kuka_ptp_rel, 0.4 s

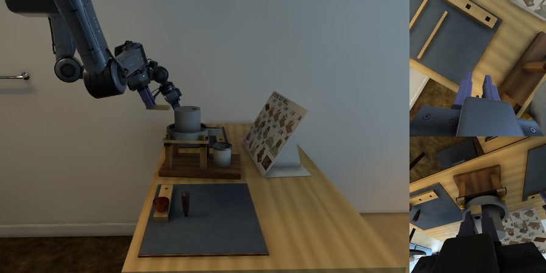R joints 13 -2 -63 97 -41 -109 -49, 302 86 271, 35 -17 -92, 48 88 2, 17. L joints -9 2 -3 98 1 -64 2, 467 241 177, 42 1 -91, 0 -100 -1, 23. Torso joints 720. Base. Camera 80 -1079 528, 34 88 -32, 93 -36 -1

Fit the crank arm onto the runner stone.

R: PTP_REL {A1 4.07, A2 -0.42, A3 -4.01, A4 -7.41, A5 -0.04, A6 5.44, A7 2.25}
R: GRIP(0.5)
L: PTP_REL {A1 -0.01, A2 0.01, A3 0.07, A4 0.00, A5 -0.06, A6 0.01, A7 -0.01}
